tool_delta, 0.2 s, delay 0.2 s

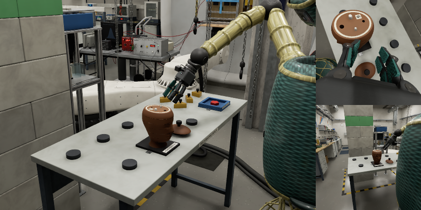R 67 466 1412, -58 79 -22, -35 0 94, 55. Base. Camera 686, 0 34 94, 100 -1 0

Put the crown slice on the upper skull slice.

R459514510525497467500
